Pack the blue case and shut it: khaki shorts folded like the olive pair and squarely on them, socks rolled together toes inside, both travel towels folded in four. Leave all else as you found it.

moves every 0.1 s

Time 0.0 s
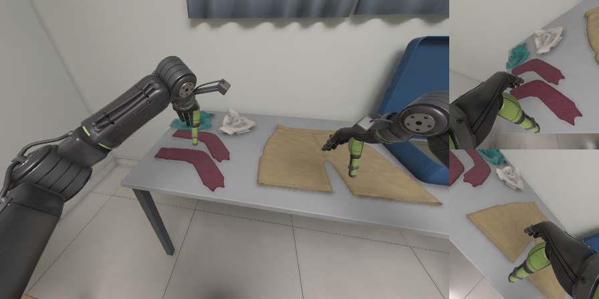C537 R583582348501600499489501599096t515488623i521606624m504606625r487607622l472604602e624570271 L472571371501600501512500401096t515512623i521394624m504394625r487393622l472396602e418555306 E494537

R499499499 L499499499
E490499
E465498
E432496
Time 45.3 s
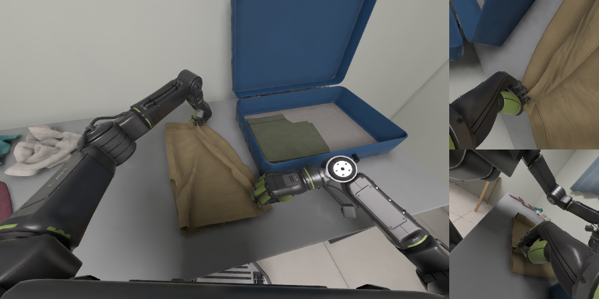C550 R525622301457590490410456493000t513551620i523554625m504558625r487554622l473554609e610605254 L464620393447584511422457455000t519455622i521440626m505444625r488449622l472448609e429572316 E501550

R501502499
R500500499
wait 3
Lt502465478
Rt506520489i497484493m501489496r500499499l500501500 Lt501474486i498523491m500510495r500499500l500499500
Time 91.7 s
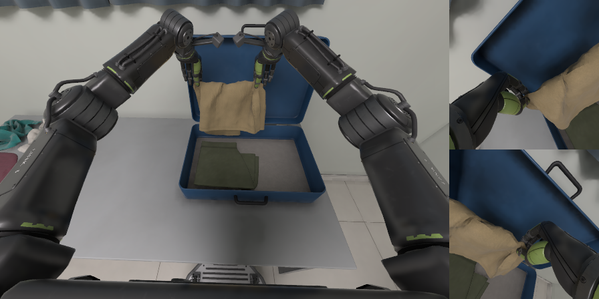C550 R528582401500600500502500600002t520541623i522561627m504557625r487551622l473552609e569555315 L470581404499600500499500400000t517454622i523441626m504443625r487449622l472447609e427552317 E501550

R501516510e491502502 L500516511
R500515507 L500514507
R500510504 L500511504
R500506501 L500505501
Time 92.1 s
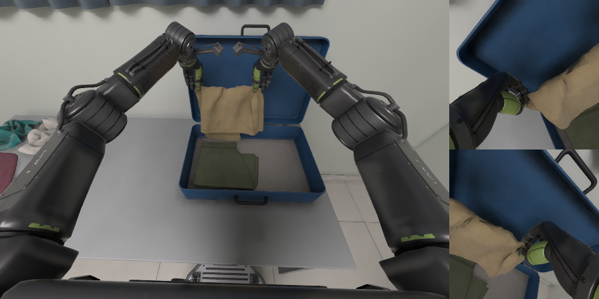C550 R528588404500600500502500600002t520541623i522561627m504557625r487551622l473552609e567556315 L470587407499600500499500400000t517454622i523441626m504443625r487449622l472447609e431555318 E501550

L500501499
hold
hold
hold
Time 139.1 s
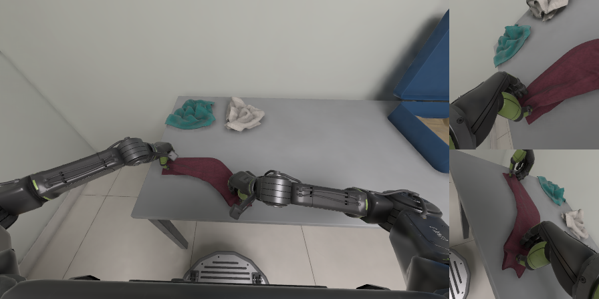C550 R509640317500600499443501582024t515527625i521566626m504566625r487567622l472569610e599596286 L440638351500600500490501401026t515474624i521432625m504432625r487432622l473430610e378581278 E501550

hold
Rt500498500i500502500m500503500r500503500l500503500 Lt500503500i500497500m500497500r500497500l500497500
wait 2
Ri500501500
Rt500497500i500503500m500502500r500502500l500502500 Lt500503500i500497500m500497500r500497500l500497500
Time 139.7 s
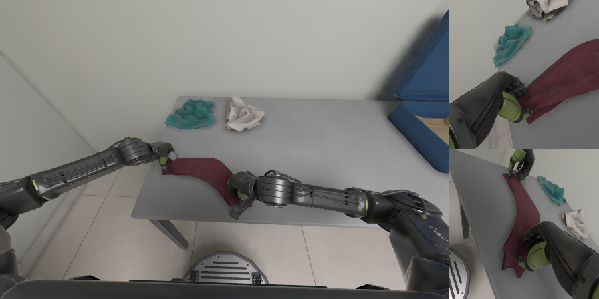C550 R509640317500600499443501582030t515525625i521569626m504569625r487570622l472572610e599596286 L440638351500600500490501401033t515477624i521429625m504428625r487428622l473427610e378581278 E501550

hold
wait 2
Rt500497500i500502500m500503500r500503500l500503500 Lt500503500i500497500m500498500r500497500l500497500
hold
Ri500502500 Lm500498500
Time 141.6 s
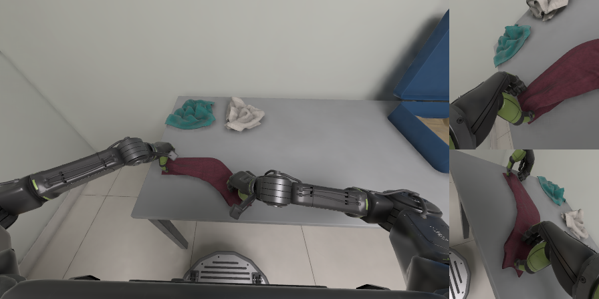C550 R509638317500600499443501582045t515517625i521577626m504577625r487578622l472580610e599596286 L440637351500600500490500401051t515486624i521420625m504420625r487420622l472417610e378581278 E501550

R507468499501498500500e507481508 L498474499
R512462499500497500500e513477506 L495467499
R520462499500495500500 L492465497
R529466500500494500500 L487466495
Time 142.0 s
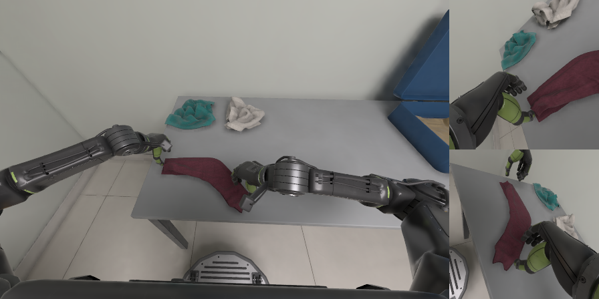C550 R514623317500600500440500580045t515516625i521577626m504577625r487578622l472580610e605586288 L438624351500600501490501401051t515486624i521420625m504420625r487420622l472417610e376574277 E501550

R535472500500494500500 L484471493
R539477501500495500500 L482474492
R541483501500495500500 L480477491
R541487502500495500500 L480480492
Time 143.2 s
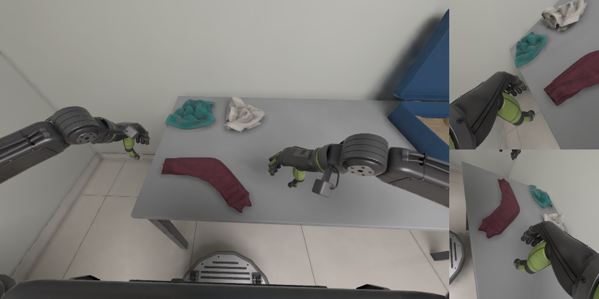C550 R541611319500600500431500572046t515516625i521577626m504577625r487578622l472580610e625567266 L424609346500600501489501401051t515486624i521420625m504420625r487420622l472417610e368564266 E501550

R489504494501502501500
R483507492501503501500
R478510490501504501500r500499500l501499500 L500499500
R477512490502505501500
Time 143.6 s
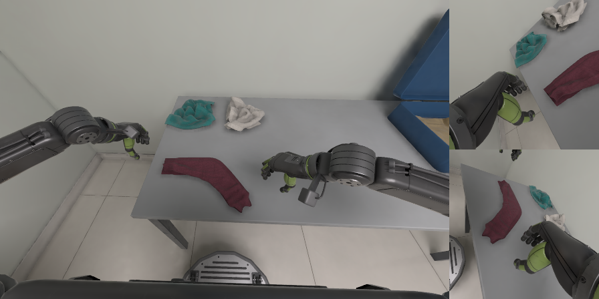C550 R534614316498600502434498575046t515516625i521577626m504577625r487578622l472580610e623572270 L424609346500600501490501401051t515486624i521420625m504420625r487420622l472417610e368564266 E501550

R477513491502505502500t500501500i500499500m500499500
R477515491502505502500e485521515
R478516493502505502500
R478518494502504501500
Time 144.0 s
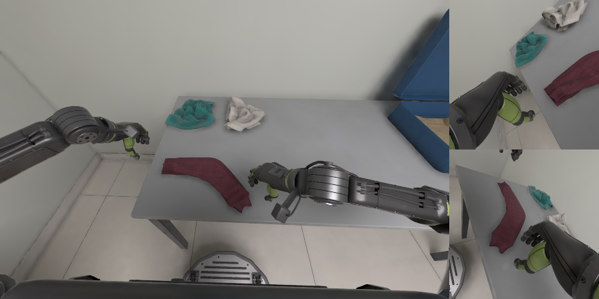C550 R524621312496600505440494579044t515517625i521576626m504576625r487577622l473579610e616582276 L424609346500600501490501401051t515486624i521420625m504420625r487420622l472417610e368564266 E501550

R480519495501503501500
R481520496
R483521497
R486518497
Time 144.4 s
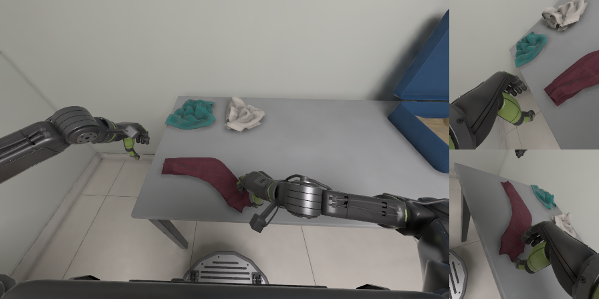C550 R516629311495600506442493581044t515517625i521576626m504576625r487577622l473579610e608592279 L424609346500600501490501401051t515486624i521420625m504420625r487420622l472417610e368564266 E501550

R491512498
R496506499
hold
hold
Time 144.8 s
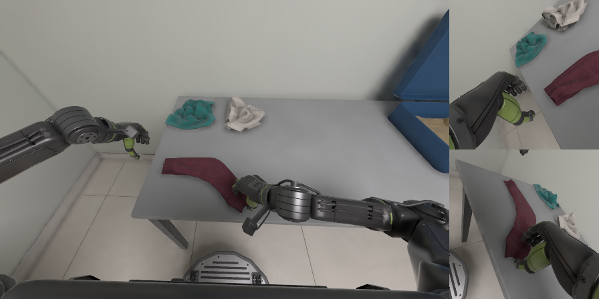C550 R513634311496600506442493581044t515517625i521576626m504576625r487577622l473579610e606595279 L424609346500600501490501401051t515486624i521420625m504420625r487420622l472417610e368564266 E501550

hold
R500504499
R499510500
R499513500
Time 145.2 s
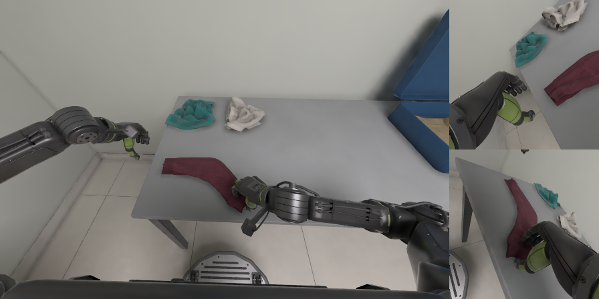C550 R513637311496600506442493581044t515517625i521576626m504576625r487577622l473579610e606596279 L424609346500600501490501401051t515486624i521420625m504420625r487420622l472417610e368564266 E501550

R499512500
R500507500
hold
hold
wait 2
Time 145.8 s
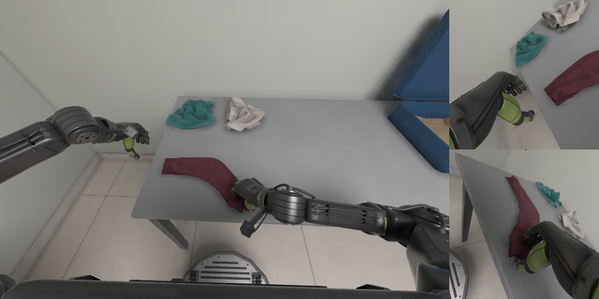C550 R512640311496600506441493581044t515517625i521576626m504576625r487577622l473579610e605597278 L424609346500600501490501401051t515486624i521420625m504420625r487420622l472417610e368564266 E501550

R500501500
R500502500
R500502499
R501502499
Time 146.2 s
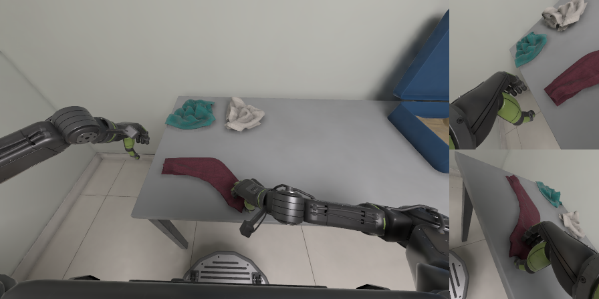C550 R512641311496600506442493581044t515517625i521576626m504576625r487577622l473579610e605598277 L424609346500600501490501401051t515486624i521420625m504420625r487420622l472417610e368564266 E501550

R501502500
R501503500
hold
R501502499m501500500
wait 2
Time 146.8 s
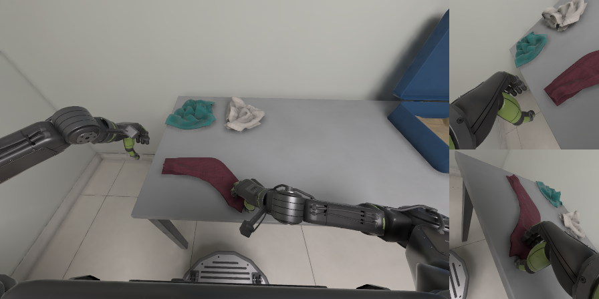C550 R512641311496600506441493581044t515517625i521576626m504576625r487577622l473579610e605598278 L424609346500600501490501401051t515486624i521420625m504420625r487420622l472417610e368564266 E501550

Rt501500500
Rm500501500
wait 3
R501502500500500500500m499500500
R501502500499500499500
hold
R500501500t500503500i500498500m500499500r500493500l500494500
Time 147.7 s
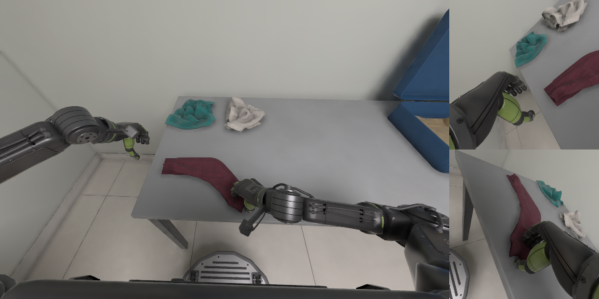C550 R512641311497600505441494581044t515517624i521576626m504576625r487577622l473579610e605598278 L424609346500600501490501401051t515486624i521420625m504420625r487420622l472417610e368564266 E501550

R500501500t501510498i500495499m500498499
R500502501t501516497i500492498m500496499l500495500
R500501501t501520496i500489498m500494499r500498500l500497500
R500500500t500511498i500492499r500498500l500497500
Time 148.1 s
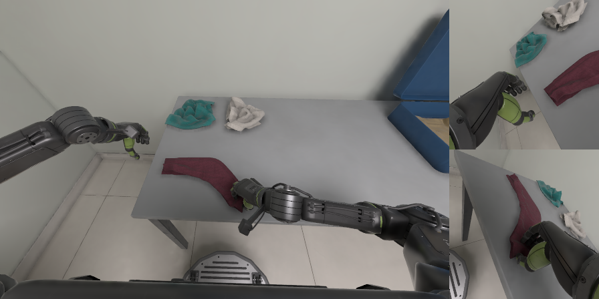C550 R512641312496600505441494581023t516532622i521568624m504572624r487570622l473572610e604598278 L424609346500600501490501401051t515486624i521420625m504420625r487420622l472417610e368564266 E501550

R500501501t501511497i500491499m500494500r500496500l500496500
R500501501i500493499m500494500r500495500l500495500
R500501501t500503499i500495499r500495500l500495500
R500502500t500501501i500497500m500497500r500496500l500495500
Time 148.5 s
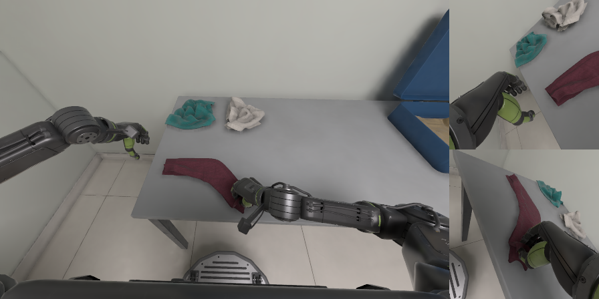C550 R511642312496600505441494581006t517542619i521561623m504565624r487565622l473568610e604598279 L424609346500600501490501401051t515486624i521420625m504420625r487420622l472417610e368564266 E501550

R500502500t499497503i500499501m500499501r500497500
R500501500t500500501i500498500m500499501r500497500l500497500
R500502500t500500501m500498501r500497500l500497500
R499502501i500499500r500497500l500497500
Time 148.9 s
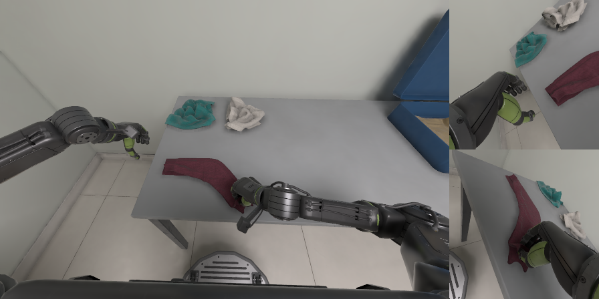C550 R511642313496600505441494581005t516540621i521558623m504562624r487561622l472562610e603599279 L424609346500600501490501401051t515486624i521420625m504420625r487420622l472417610e368564266 E501550

Rt499499501i500500501r500497500
R500502500t500504498i500497500m500499500l500498500
R500502501t500507498i500497500m500498501r500498500
R500502501t501511496i499494499m500497500l500498500
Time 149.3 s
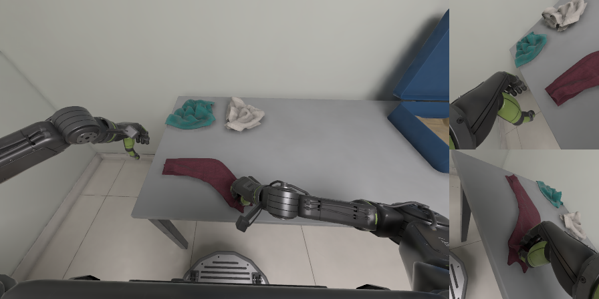C550 R510642314496600505441494581003t516540622i521556624m504560623r487558622l472560610e603599280 L424609346500600501490501401051t515486624i521420625m504420625r487420622l472417610e368564266 E501550

R500502501t501512495i499494498
R500502501t501513495i499493498m500497500r500498500l500498500
R500502501
R500502502t502514495
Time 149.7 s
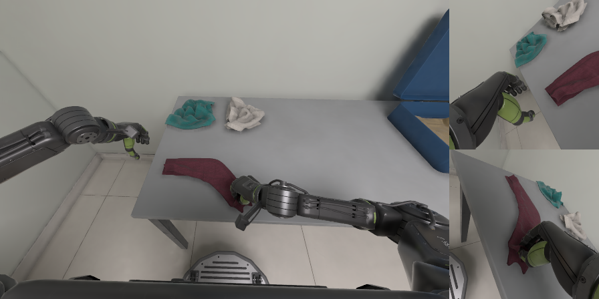C550 R510641314496600505441494581001t516541622i520556624m504557624r487555622l472557610e602599280 L424609346500600501490501401051t515486624i521420625m504420625r487420622l472417610e368564266 E501550

R499502502i500492497m501497499r500499500l500498500
Rt502515494i500491497r500499500
R500502501r500499500
R500501501
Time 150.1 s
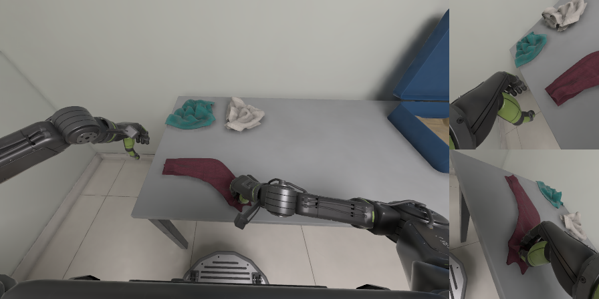C550 R509641315496600505441494581000t516541622i520556624m505556624r487554621l472555610e602599281 L424609346500600501490501401051t515486624i521420625m504420625r487420622l472417610e368564266 E501550

Rr500499500
R500502500
hold
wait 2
R500499500
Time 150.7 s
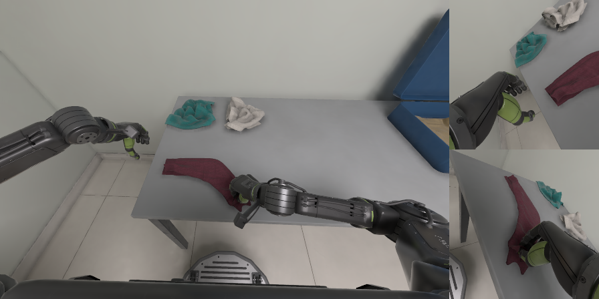C550 R509641315496600505441494581000t516541622i520556624m505556624r487553621l472555610e601599281 L424609346500600501490501401051t515486624i521420625m504420625r487420622l472417610e368564266 E501550

R500496500
R500493501m500497499
R500490501
R500491500i500490496l500499500
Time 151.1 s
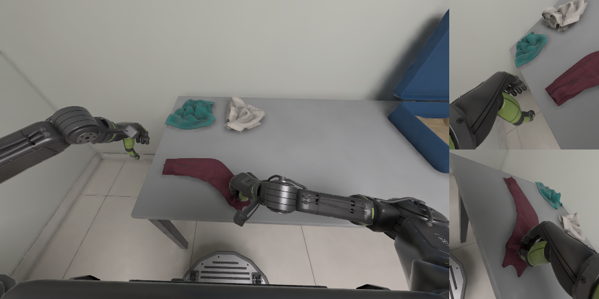C550 R509638316497600505441494581000t516542622i521556625m505556624r487553621l472555610e601598282 L424609346500600500490501401051t515486624i521420625m504420625r487420622l472417610e368564266 E501550

R500494499
R500496499t501510497i500493498m500498500r500501500l500501500
R501497499t500499501i499499500m500502501r500505500l500505500
R501497499t499492502i500503500m499504501r500507500l500507500
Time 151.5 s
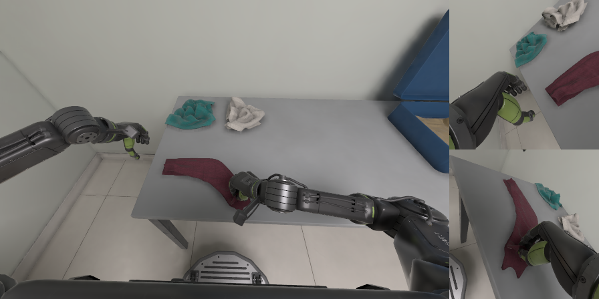C550 R509637316497600505441494581000t516541623i521557625m505556624r487554621l472556610e601598283 L424609346500600501490501401051t515486624i521420625m504420625r487420622l472417610e368564266 E501550

Rt499489502i500506500m499507501r500509500l500506499
R501497499t499490501i500506500l500506500
Rt500493500i500506500m500505500r500505500l500506500
R502498499r500503500
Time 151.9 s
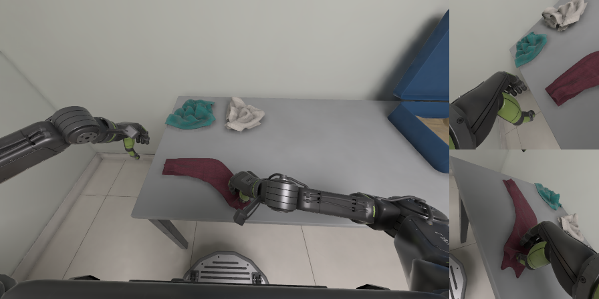C550 R509637315497600505441494581020t515529624i521564625m504564625r487564621l472566609e601597283 L424609346500600501490501401051t515486624i521420625m504420625r487420622l472417610e368564266 E501550

R502498498t500496500i500504500m500504500r500504500l500505500
hold
R502499497t500496500i500504500m500505500r500505500l500505500
R502499497
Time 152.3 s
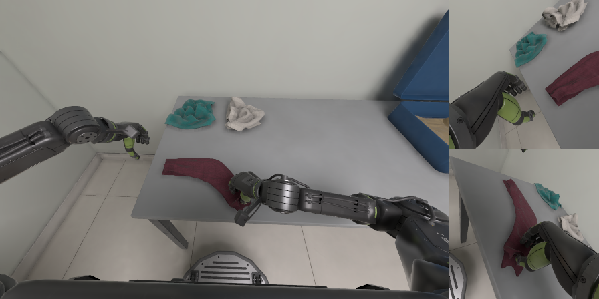C550 R510636315497600505441494581028t515525624i521568625m504569625r487569621l472571609e602597282 L424609346500600501490501401051t515486624i521420625m504420625r487420622l472417610e368564266 E501550

R502499497t500495500i500504500m500504500r500505500l501504500
R502499497
R503499496t500497500i500503500m500503500r500503500l500503500
hold
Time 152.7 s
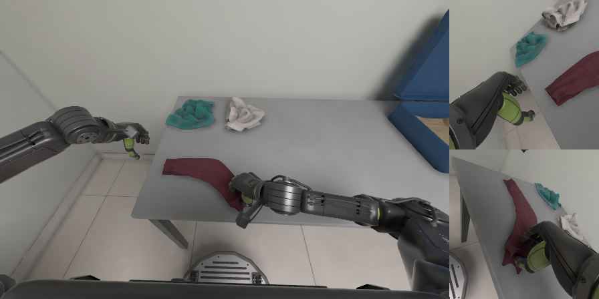C550 R510636314497600505441494581036t515521624i521572625m504573625r487574621l472575609e602597282 L424609346500600501490501401051t515486624i521420625m504420625r487420622l472417610e368564266 E501550

R502499497
hold
hold
hold
R500502501499500500500
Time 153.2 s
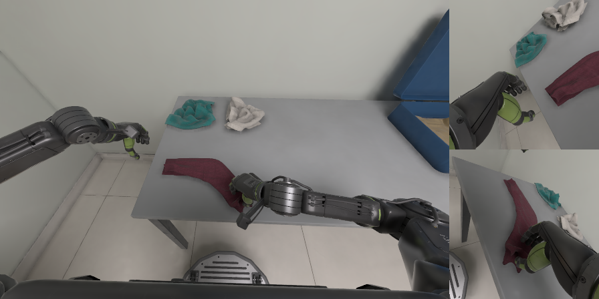C550 R510636313497600505441494581037t515521624i521573625m504573625r487574621l472576609e603597281 L424609346500600501490501401051t515486624i521420625m504420625r487420622l472417610e368564266 E501550

R498506502499500499500
R498508503499500499500
R498507502499500499500
R499504501
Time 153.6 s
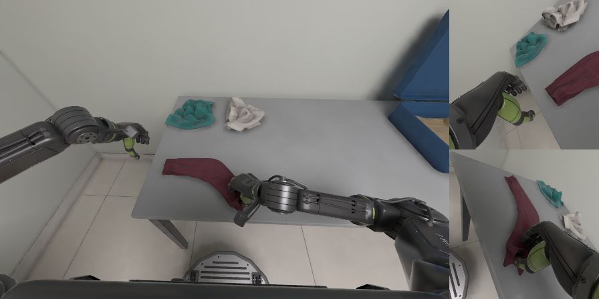C550 R509639315498600503441497581037t515521624i521573625m504573625r487574621l472576609e601598282 L424609346500600501490501401051t515486624i521420625m504420625r487420622l472417610e368564266 E501550

hold
hold
hold
R501500499
R501501499
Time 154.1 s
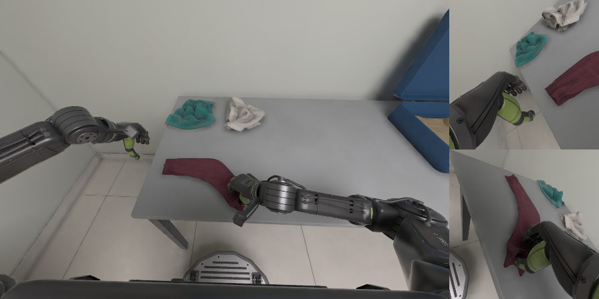C550 R509640315498600503441497581037t515521624i521573625m504573625r487574621l472576609e601598282 L424609346500600501490501401051t515486624i521420625m504420625r487420622l472417610e368564266 E501550

R501502499
R501503499
R501503499
R501503499
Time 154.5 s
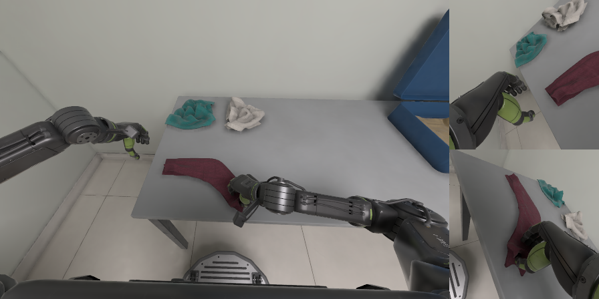C550 R509641315498600503441496581037t515521624i521573625m504573625r487574621l472576609e601599282 L424609346500600501490501401051t515486624i521420625m504420625r487420622l472417610e368564266 E501550

R501503499
Ri500501501
Rt501499501m501500501
hold
hold
Rt501499500m500501500
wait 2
Rt501498500
hold
R501502499
Rt500503499i500497499m500499500r500493500l500494500
R500503500499500500500t501510499i500494499m500498500
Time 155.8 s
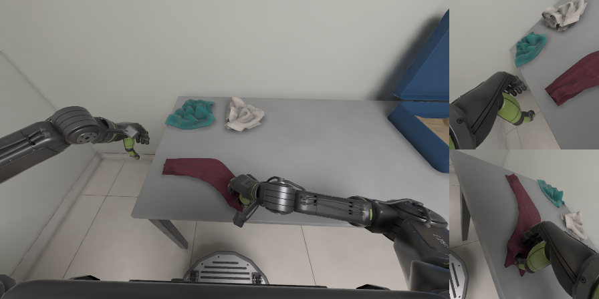C550 R509641315498600503441496581037t515521624i521572625m504573625r487572621l472574609e601599282 L424609346500600501490501401051t515486624i521420625m504420625r487420622l472417610e368564266 E501550

Rt501517496i500491498m500496499
R500502500t502519495i499489498m500495499l500498500
R500502500t501515496i499490498m500495499r500498500l500497500
R500502500i500492499m500496500r500497500l500496500 L501499499
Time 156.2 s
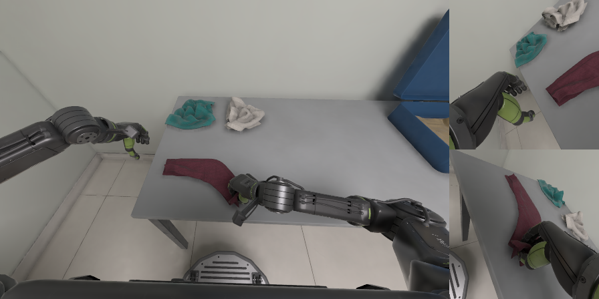C550 R509641316498600503441496581009t517541620i520562623m504567623r487567621l472569609e600599282 L424609346500600501490501401051t515486624i521420625m504420625r487420622l472417610e368564266 E501550

R500502500t500505499i500494499m500496500r500496500l500496500
R500502500t500502500m500497500r500496500l500496500
R500502500t500504499i500495499m500497500r500496500l501496500
R500502500t500503500
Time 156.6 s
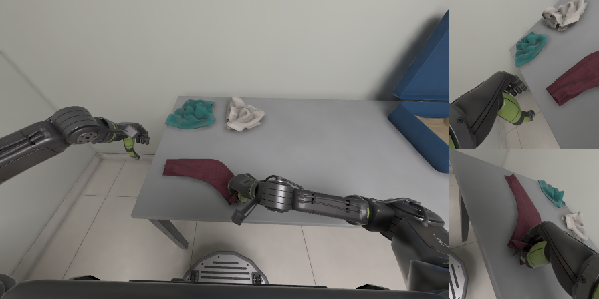C550 R508642316498600503441496581003t517542620i521559623m504563623r487562621l472563609e600599282 L424609346500600501490501401051t515486624i521420625m504420625r487420622l472417610e368564266 E501550

R500503500t500506498i500495499m500497500r500498500l500498500
R500503500t500507498i500494499r500498500l500498500
R500502500t501509497m500497500r500498500
R500503501i500494498m500497500r500498500l500498500
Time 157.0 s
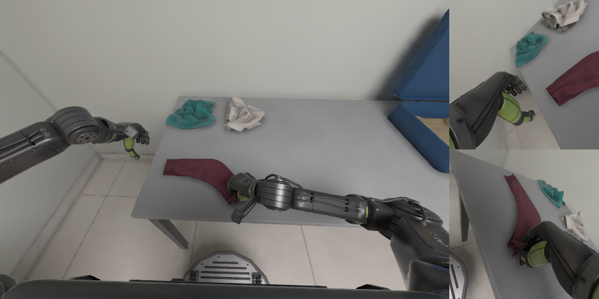C550 R508641317498600503441496581002t516542621i521557624m504560623r487559621l472561609e600599283 L424609346500600501490501401051t515486624i521420625m504420625r487420622l472417610e368564266 E501550

R499503501t501510496i499493498m500497500r500498500l500498500
Rt500511496r500498500
R500502501i499492498m500498500l500499500
R500502501m500498500r500498500l500499500
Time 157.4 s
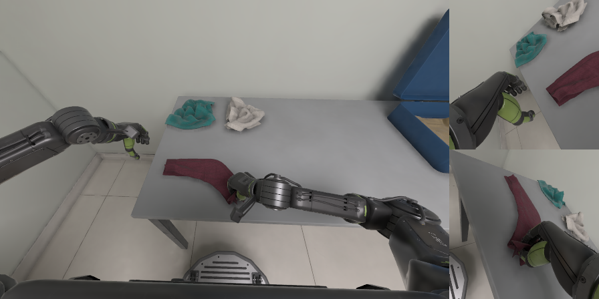C550 R508641317498600503441497581001t516542621i520557624m504558623r487557621l472559609e599599283 L424609346500600501490501401051t515486624i521420625m504420625r487420622l472417610e368564266 E501550

R500503502t501512496i500491497l500498500
R500503502t501513495m500497499
Ri500491497r500499500
R500502501l500499500
